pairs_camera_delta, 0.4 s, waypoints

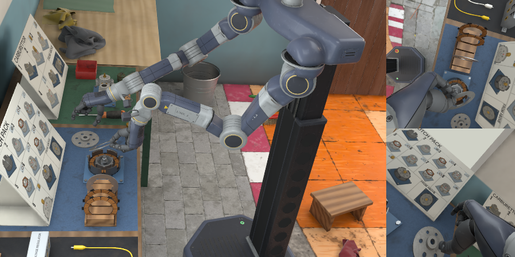R -409 -31 1919, -47 77 44, -84 -25 -47, 47, tips 15 4 124, 15 89 124, 6 44 74, -10 40 66, -21 39 60. L -269 48 1734, -80 19 56, -33 -93 -16, 0, tips 15 -40 124, 23 -52 126, 6 -52 125, -10 -43 56, -22 -42 51. Base. Camera 1233, 10 -80 -59

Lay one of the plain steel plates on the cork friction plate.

R: position x=+0 y=+0 z=+0 rotation rx=+0.2 ry=+0.4 rz=-0.5 grip=+1 thumb thumb_x=+0 thumb_y=+0 thumb_z=+0 index index_x=+0 index_y=+0 index_z=+0 middle middle_x=+0 middle_y=+0 middle_z=+0 ring ring_x=+0 ring_y=+0 ring_z=-1 little little_x=+0 little_y=+1 little_z=+0 | L: position x=-2 y=+16 z=+26 rotation rx=+12.2 ry=-5.6 rz=-1.0 grip=+1 thumb thumb_x=+2 thumb_y=-19 thumb_z=-8 index index_x=-2 index_y=+11 index_z=-4 middle middle_x=-1 middle_y=+10 middle_z=-5 ring ring_x=+0 ring_y=+1 ring_z=+0 little little_x=+1 little_y=+1 little_z=+0 | base forward=+1 left=+0 turn_left=+0.0
